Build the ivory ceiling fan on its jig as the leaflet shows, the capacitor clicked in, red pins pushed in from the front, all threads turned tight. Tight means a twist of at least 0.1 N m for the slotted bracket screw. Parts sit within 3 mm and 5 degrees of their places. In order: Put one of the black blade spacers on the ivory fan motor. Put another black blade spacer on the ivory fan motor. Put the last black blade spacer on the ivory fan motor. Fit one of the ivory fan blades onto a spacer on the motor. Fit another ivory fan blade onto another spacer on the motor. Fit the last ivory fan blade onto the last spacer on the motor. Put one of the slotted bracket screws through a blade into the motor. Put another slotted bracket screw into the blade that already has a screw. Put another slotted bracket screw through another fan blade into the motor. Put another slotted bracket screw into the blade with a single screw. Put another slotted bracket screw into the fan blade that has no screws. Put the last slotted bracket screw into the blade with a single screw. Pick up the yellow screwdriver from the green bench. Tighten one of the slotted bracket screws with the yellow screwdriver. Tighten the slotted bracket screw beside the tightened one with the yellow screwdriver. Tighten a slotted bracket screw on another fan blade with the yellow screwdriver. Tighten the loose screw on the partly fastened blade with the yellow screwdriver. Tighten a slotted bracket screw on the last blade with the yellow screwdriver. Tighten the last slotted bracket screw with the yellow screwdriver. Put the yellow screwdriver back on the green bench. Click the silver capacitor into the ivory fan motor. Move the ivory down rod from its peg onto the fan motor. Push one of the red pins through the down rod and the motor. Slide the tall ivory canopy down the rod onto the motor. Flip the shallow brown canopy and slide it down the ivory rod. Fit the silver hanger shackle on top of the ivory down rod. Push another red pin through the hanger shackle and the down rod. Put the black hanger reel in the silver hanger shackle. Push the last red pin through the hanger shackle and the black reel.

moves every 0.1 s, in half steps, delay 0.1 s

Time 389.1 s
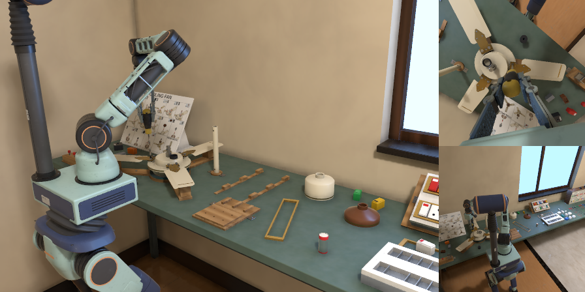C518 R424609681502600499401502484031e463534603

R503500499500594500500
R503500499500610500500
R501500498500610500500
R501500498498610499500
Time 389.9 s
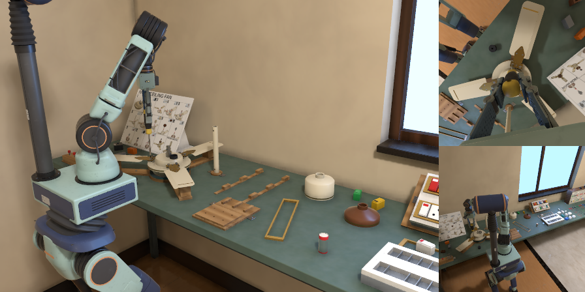C518 R425608681498600498489501599031e444517598

R499500497499610497500
R499500497498610499500
R499500497498612499500e457480493
R498500496498610499500
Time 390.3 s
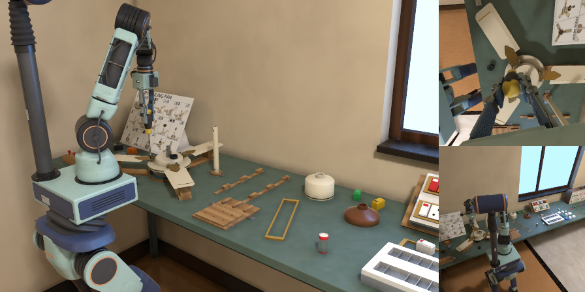C518 R425608680497600500567502574031e433511597

R499500497498610499500
R498500499498612499500
R498500499498610499500
R497500498498610499500
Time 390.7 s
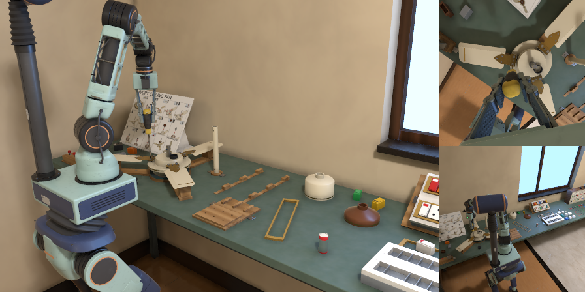C518 R424608680497600502600503509031e426509596

R497500501498610499500
R497500501498610499500
R499500502498610499500e489498502
R500500500500612500500
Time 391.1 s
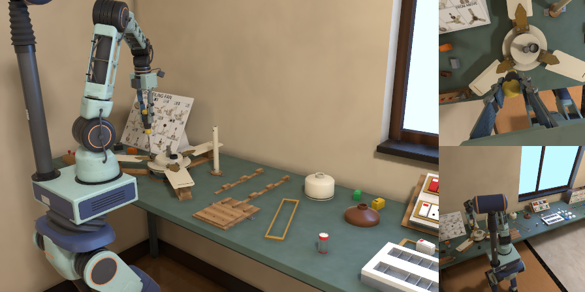C518 R424608681500600503566502425031e419507596

R500500500500612500500
R499500502498610499500
R501500503498610499500
R502500501500610500500
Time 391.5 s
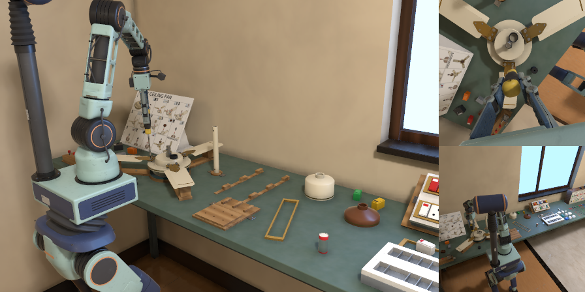C518 R424609681502600502488502401031e416507597

R502500501500612500500
R501500503498612499500
R502500501498612499500
R503500499501612498500
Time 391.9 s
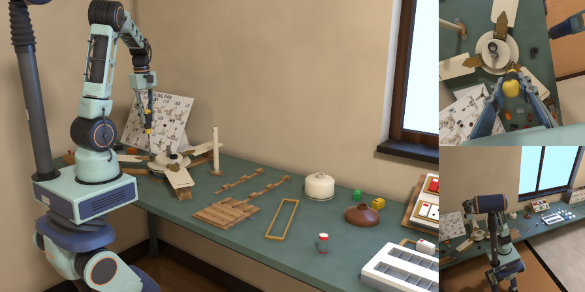C518 R424609682502600500417502444031e415507599

R503500499501604498500e502502504
R502500501498564499500
R502500501498522499500
hold
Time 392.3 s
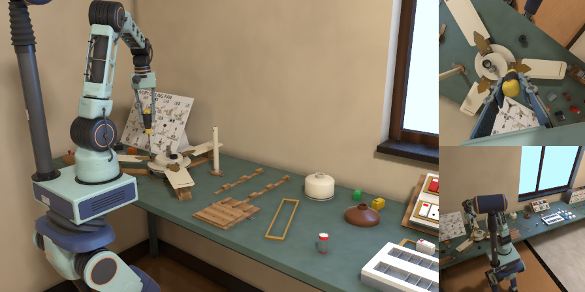C518 R424609682501600499400501490031e415508600

hold
R500496500
R500490500500492500500
R498492499500456500500
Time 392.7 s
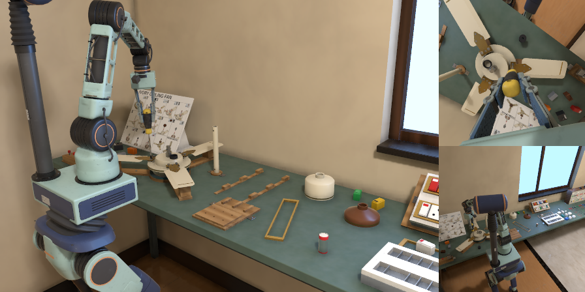C518 R424608682502600499401502488031e415508600

R498496499500418500500
R498500499499400502500
R498500499499396502500
R498500499502396501500
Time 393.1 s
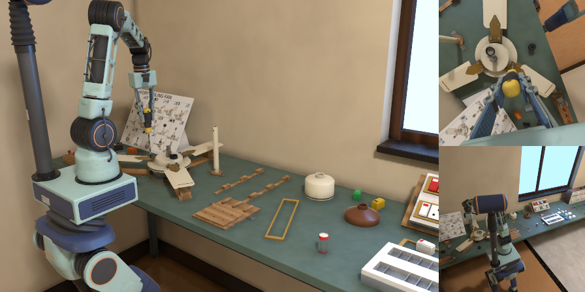C518 R424607681502600500431502427031e415507599

R498498499502394501500
R499498497500396500500
R499500497500396500500
R501500498500396500500
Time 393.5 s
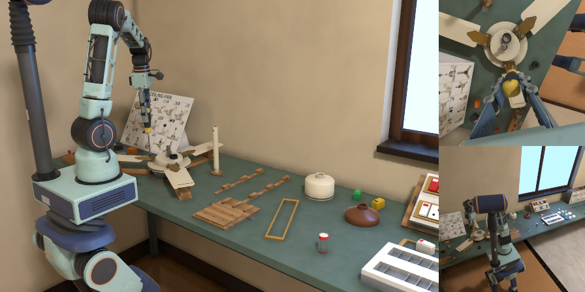C518 R424607681501600503504503400031e416507597

R501500498500394500500e517502497
R501500498500394500500
R502500497500396500500
R501500498500396500500
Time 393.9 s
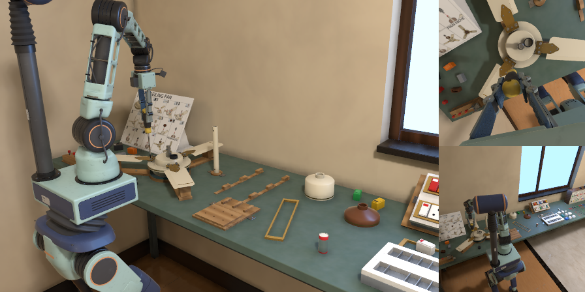C518 R424607680499600503575503433031e419507596

R503500499500396500500
R503498499500394500500e528506501
R503500499500402500500
R503504499500440500500
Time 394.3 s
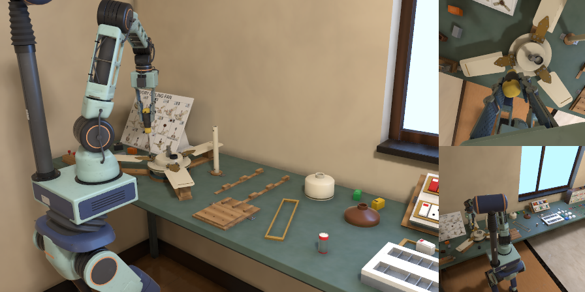C518 R424607680497600502600503505031e424508596

R500508500500480500500
R498506499
hold
hold
